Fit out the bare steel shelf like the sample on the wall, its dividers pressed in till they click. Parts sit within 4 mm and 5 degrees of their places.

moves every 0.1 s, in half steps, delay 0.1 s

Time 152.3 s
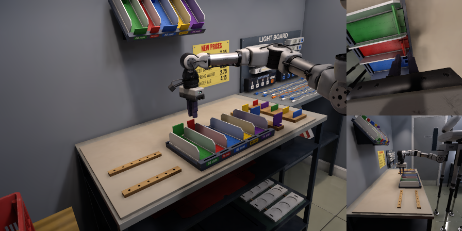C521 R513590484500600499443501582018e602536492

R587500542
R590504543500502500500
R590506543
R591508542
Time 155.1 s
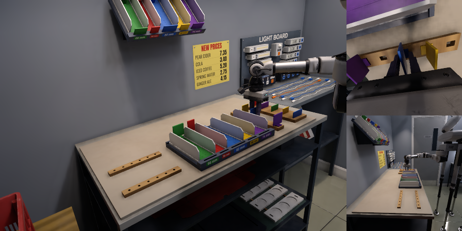C521 R591611520500600499445501584024e672550481

R500498500500500500476
hold
hold
hold
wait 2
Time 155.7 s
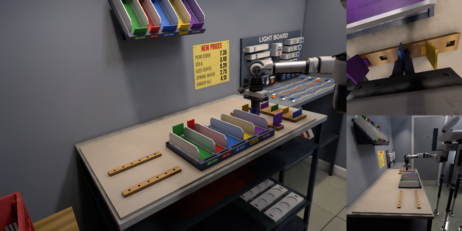C521 R591611520500600499445501584005e672550481

hold
hold
R500472500
R498442499
R488424493
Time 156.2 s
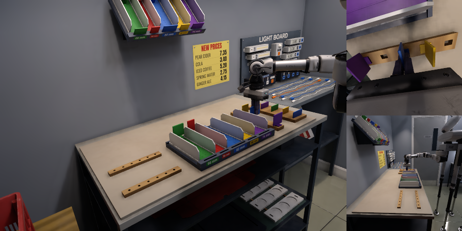C521 R591607521500600499445501584004e672548481

R471422487
R445434475
R423450466
R409466458
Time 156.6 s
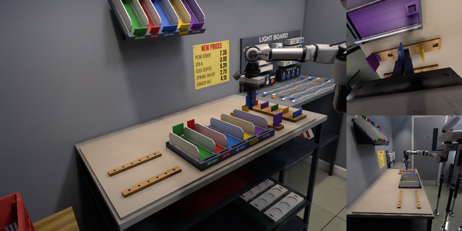C521 R583592517500600500445501584004e668540482

R403478457500498500500
R403486457
R403490457
R403496457
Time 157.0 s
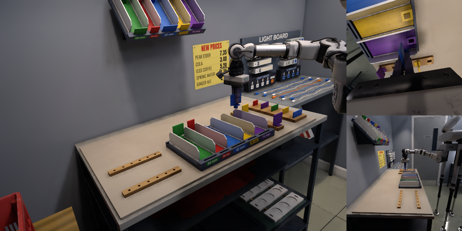C521 R562587508501600500445501583004e652535489

R403500457
R403504457502500501500
R404506458
R412512460
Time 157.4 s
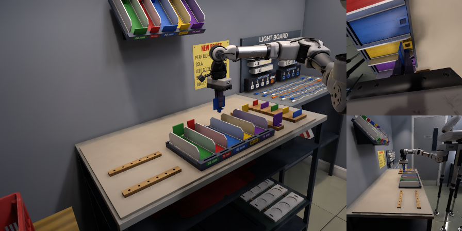C521 R541588498501600500445500583004e633534493

R423520466
R445530475
R467536485
R485538494
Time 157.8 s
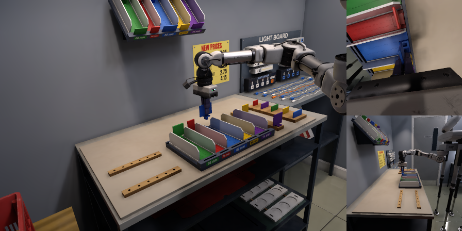C521 R526593492501600500445500583004e617535494

R494534499
R500522500
hold
hold
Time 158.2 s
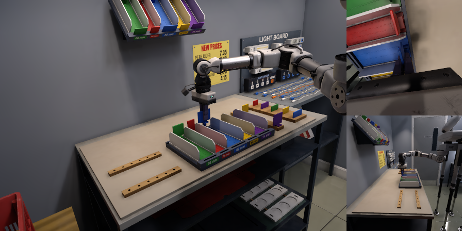C521 R525599492500600501445500583004e615538494

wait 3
R500502500
R500506500
R499510502
R499512502
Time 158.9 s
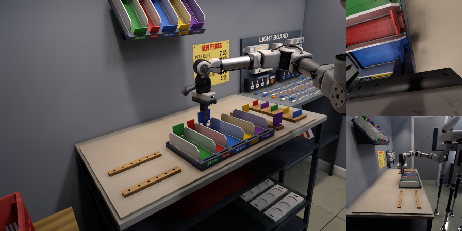C521 R525600492500600501445500583004e615539494

R500512500
R500512500
R500512500
R500512500
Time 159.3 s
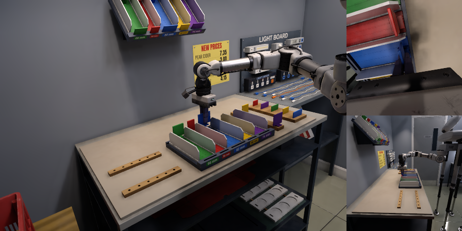C521 R525602492501600501445500583004e615540494

R500512500
R500510500
R500510500
Re504512502
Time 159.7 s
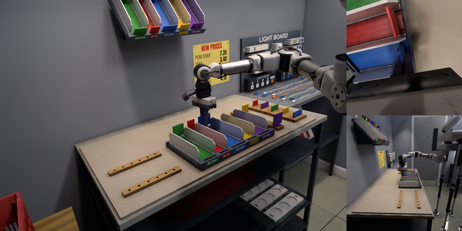C521 R525605492500600501445500583004e615541495

hold
R500502500
hold
R500502500500500500514
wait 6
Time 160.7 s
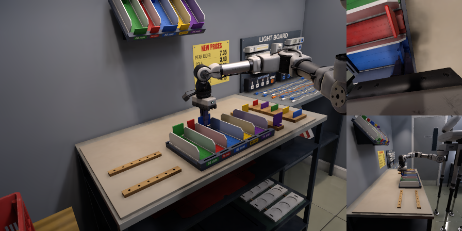C521 R525605492500600500445500583004e615543495

hold
hold
hold
R500476500
R500454500
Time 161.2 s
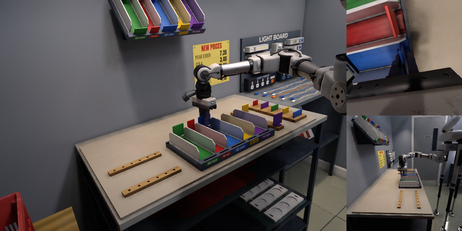C521 R525605492500600500445500583018e615543495

R500440500
R502442501
R511456508
R526472519500500500506
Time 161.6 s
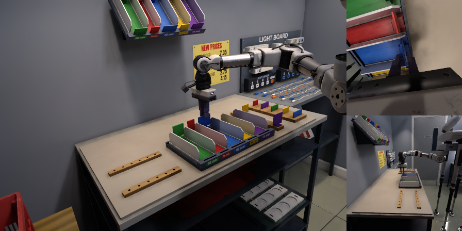C521 R525594492500600501445500583018e615537494

R547486534
R569496550
R580504558
R583508560
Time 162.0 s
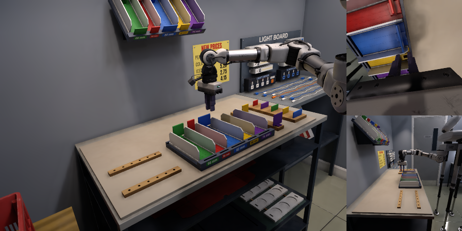C521 R537590500500600500445500583022e629536494

R584510563
R584512563
R585514561
R585514561
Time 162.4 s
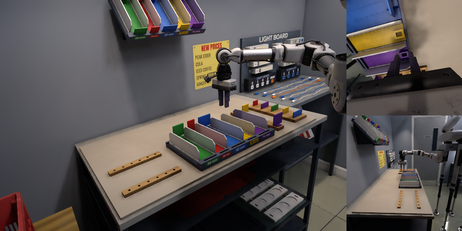C521 R553592512500600500445500583024e641538492

R584514563
R583516562
R576516557
R567514549
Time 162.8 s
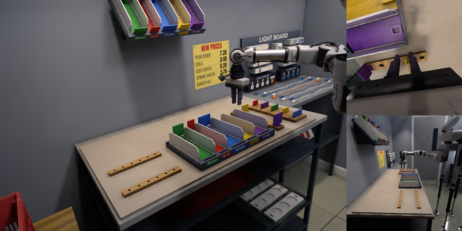C521 R571595525500600500445500583024e654540489

R549510535
R532508521
R513506509
R503502504
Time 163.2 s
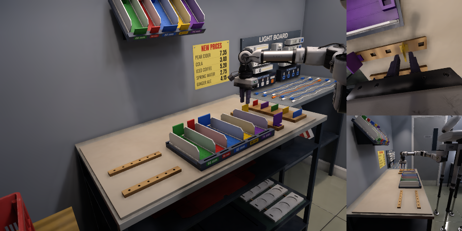C521 R583598533500600500445500583024e660542487

hold
hold
R498518499
R498540499498502499500
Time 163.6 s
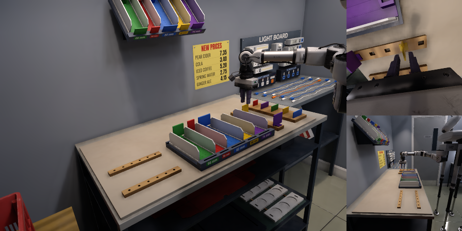C521 R583599534500600500445500583024e660542487

R500552500
R500550500500500500500
R500540500
R500526500
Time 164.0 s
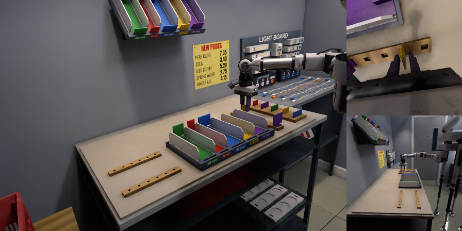C521 R583609533501600499445501584024e660546487

R500512500
hold
hold
R500500500500500500476
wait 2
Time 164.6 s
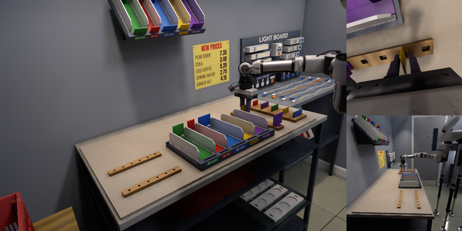C521 R583611534501600500445501584024e660548487

hold
hold
hold
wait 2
R500470500
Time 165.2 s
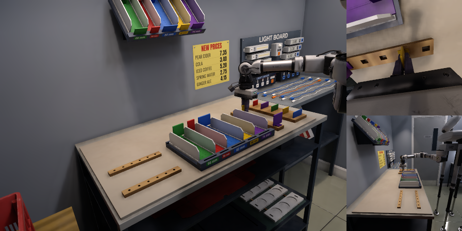C521 R583611534501600500445501584004e660548487

R498440499
R489422492
R473422479
R450432462
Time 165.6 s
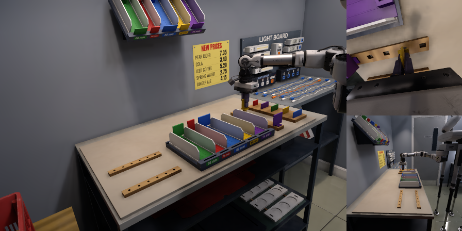C521 R582601533500600500445500584004e660543487

R431450447
R418468436
R413480433e446492517
R413492433
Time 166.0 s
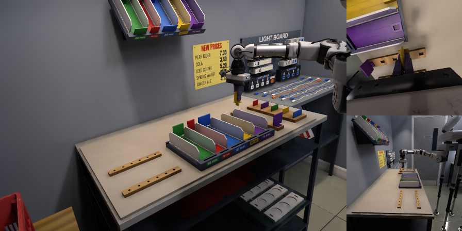C521 R568589522501600500445500584004e652536489

R415500434
R421506440
R431514447
R450524462
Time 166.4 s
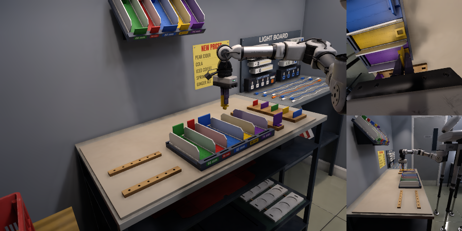C521 R550589509501600500445501584004e638535492

R469532477501500503500
R485538490
R495538497
R499524502
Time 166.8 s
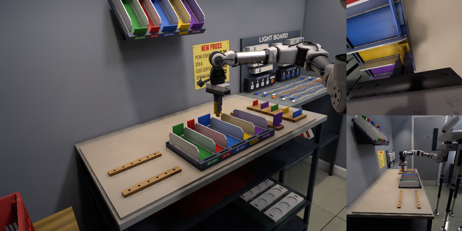C521 R542596503500600500445500584004e632539494

R502508501
hold
R500500500
hold
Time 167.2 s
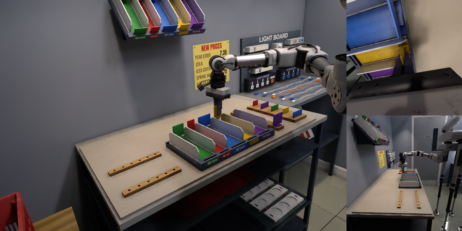C521 R542598503500600500445500584004e632539494

R500506500
R500510500
R498512499
R498510499
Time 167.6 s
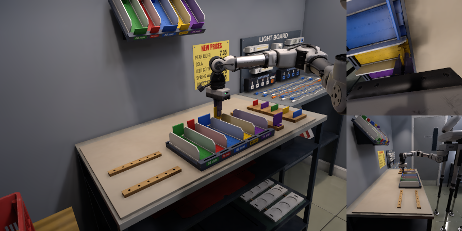C521 R542600503500600500445500584004e632540494

R500510500
R500510500
R500512500
R500512500
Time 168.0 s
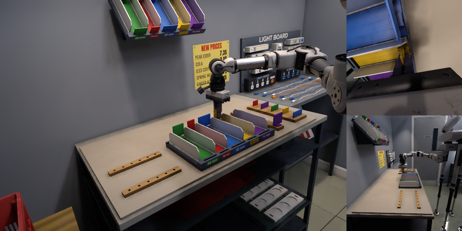C521 R542602503500600500445500584004e632541494

R500512500
R500510500
R500510500
R500508500
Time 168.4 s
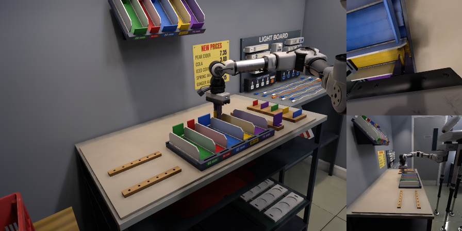C521 R542604503500600500445500584004e632542494

hold
hold
R500502500498500499514
hold
hold
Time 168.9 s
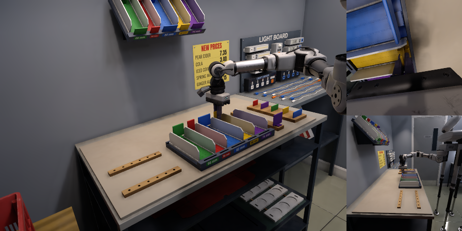C521 R542605503500600500445500584004e632543495

hold
hold
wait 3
R500478500
R500454500
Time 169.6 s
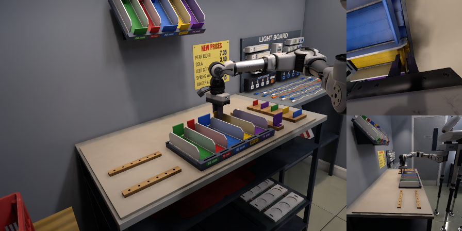C521 R542605503500600500445500584018e632543495

R500440500
R502442501
R514456499
R529472497500500500506
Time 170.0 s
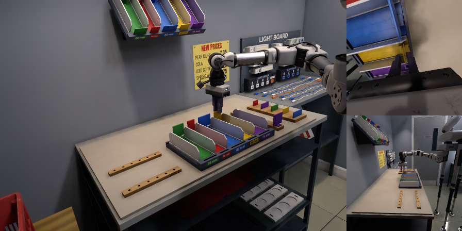C521 R542594503500600500445500584018e632537494

R556486493
R580494490
R592502488
R597508488
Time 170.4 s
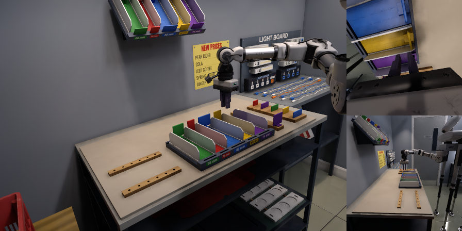C521 R553590501500600500445500584022e643535491

R597510488
R597512488
R597514488
R597514488
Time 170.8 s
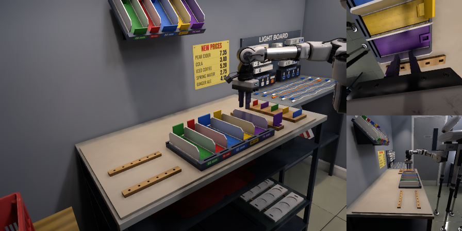C521 R577592498500600500445500584024e668537481

R597514488
R596514490
R589514491
R575514490
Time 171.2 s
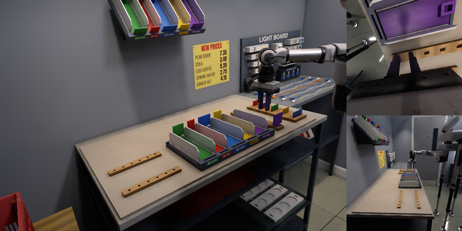C521 R595595496499600500445500584024e682540471

R554512492
R534508495
R517504498
hold
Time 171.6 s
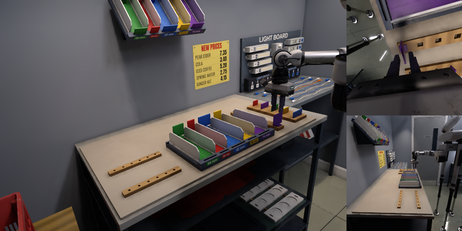C521 R608597495500600500445500584024e692542462

hold
hold
R500520500501500498500
R502540501e500526504
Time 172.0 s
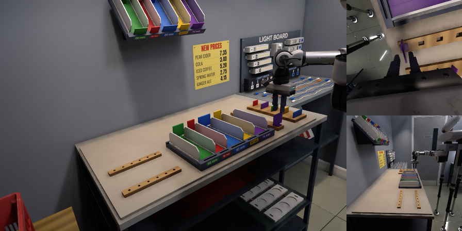C521 R608598495500600500445500584024e692542461

R500550500
R499550502
R500540500
R500526500
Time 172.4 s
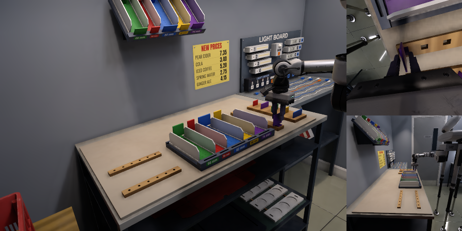C521 R608608495501600500445501584024e692548462

R500514500
hold
hold
R500498500500500500476
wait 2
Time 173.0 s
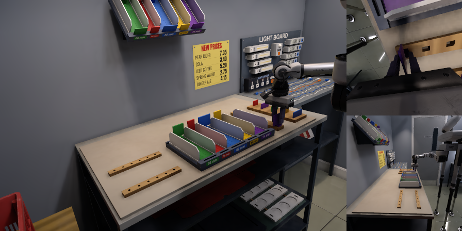C521 R608611495501600500445500584024e692549462

hold
hold
hold
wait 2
R500478500
